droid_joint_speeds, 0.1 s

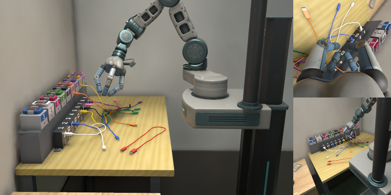R joints 72 -64 19 122 -38 20 2, 503 -12 149, 28 55 -79, 93 6 37, 24, tips 0 -22 157, 21 0 158, 0 21 157, -22 0 157. Torso joints 595. Base. Camera 267 1257 479, 5 -96 -27, -100 -5 0

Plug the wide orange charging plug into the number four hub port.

[-0.09, 0.11, 0.18, -0.24, -0.24, 0.52, -0.41, 0.85, 0.000, 0.000, 0.000, 0.000, 0.000, 0.000, 0.000, 0.000, 0.000, 0.000, 0.000, 0.000, 0.000, 0.000, 0.000, 0.00]
